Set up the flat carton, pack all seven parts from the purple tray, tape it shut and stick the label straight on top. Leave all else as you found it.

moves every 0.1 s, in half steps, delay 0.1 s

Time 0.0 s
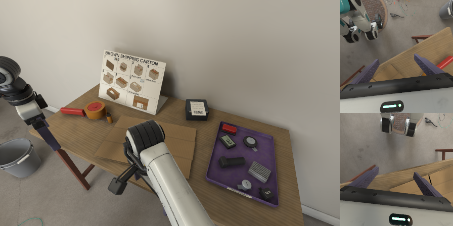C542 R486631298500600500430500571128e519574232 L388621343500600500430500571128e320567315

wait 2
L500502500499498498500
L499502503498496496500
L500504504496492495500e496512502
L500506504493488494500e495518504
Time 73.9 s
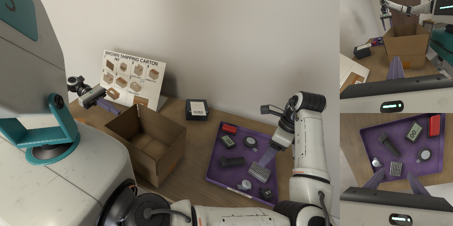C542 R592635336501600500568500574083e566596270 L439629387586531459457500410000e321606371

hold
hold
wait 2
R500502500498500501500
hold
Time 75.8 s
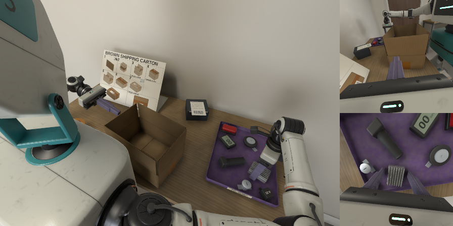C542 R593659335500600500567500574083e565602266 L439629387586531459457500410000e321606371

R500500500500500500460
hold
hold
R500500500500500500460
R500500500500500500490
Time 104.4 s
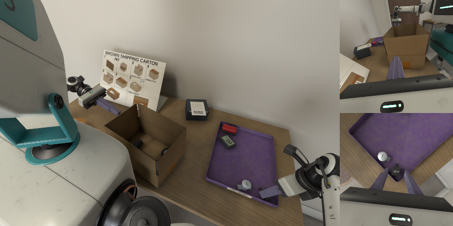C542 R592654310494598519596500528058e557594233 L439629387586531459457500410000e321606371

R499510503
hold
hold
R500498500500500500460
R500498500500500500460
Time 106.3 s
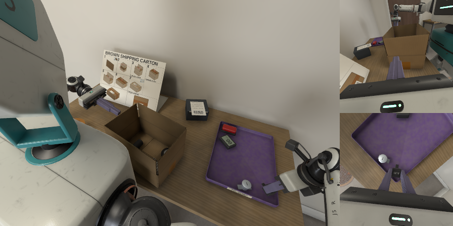C542 R592641313494598520596500528031e559593238 L439629387586531459457500410000e321606371

R478402571499512503500
R464406572501516502500e519466568
R446414572501520502500e513458564
R435422570500520504500
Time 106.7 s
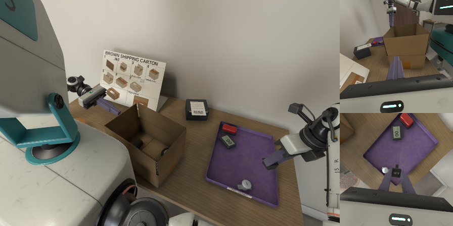C542 R584618330495598521599502515031e564585253 L439629387586531459457500410000e321606371

R426428570502522504500
R418434566502522505500
R410440563502522505500
R405444561502522504500
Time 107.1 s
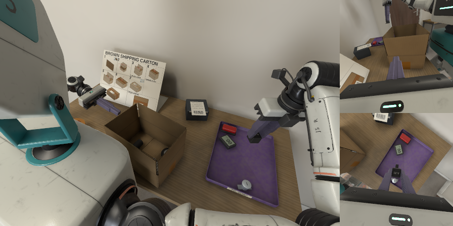C542 R568604343495597522600504501031e564577266 L439629387586531459457500410000e321606371

R399450559500522504500
R398454557501522506500
R395458555502522505500e480454559
R391462550502522505500e475454559
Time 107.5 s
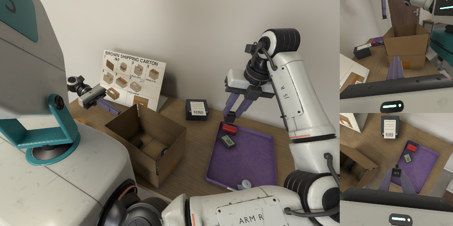C542 R546593356497597523598507484031e560567280 L439629387586531459457500410000e321606371

R387468547502522505500e471456559
R387474545502522505500e465458559
R383480542502522505500e460460559
R382486539501522506500e456460559
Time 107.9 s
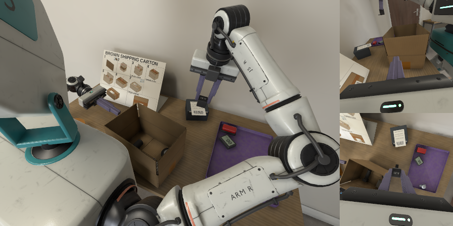C542 R521587366498597524594510468031e553558294 L439629387586531459457500410000e321606371

R380494531501522508500
R380504524503522507500
R382518514502520505500
R385532502502518504500
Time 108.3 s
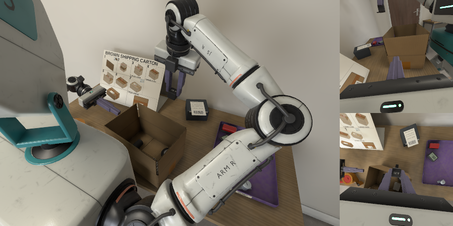C542 R491587372498597526586515451031e542550305 L439629387586531459457500410000e321606371

R397550488502514504500
R411568480502510505500
R432588484504506509500
R452602495505502511500e509528516
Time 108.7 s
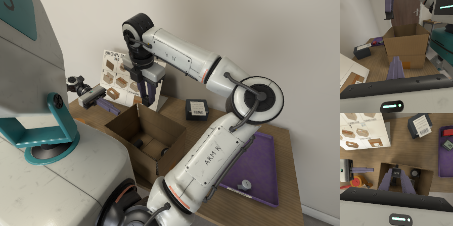C542 R473599370498596528581518444031e537550312 L439629387586531459457500410000e321606371

R472614510506502515500
R483620521509500516500
R489622525511500515500
R491622524510500513500
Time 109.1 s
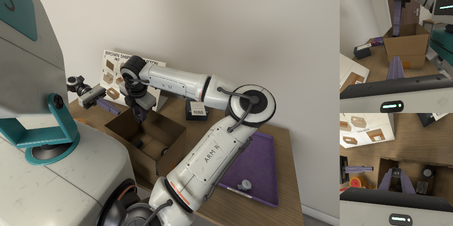C542 R466628373488593534578530445031e542561316 L439629387586531459457500410000e321606371

R492616521
R495604518e500546526
R498578510
R502550504
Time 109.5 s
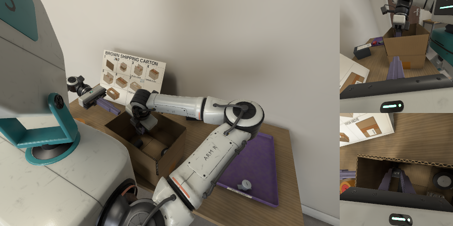C542 R465648376485592536577534446031e542572321 L439629387586531459457500410000e321606371

R503524501
hold
hold
hold
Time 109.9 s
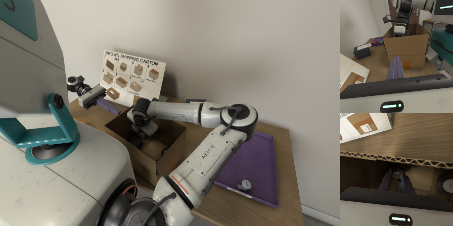C542 R465653376485592536577534446031e542574322 L439629387586531459457500410000e321606371

R500500500500500500510
R500500500501500502509
hold
R500500500500500500500
R500500500
hold
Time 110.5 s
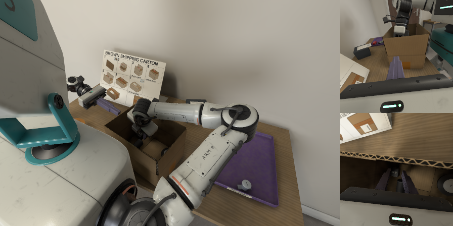C542 R465653376484592536577534446040e542574322 L439629387586531459457500410000e321606371

R505474491
R512428477499500498500
R514394472498500496500
R512382477495500493500e496434467
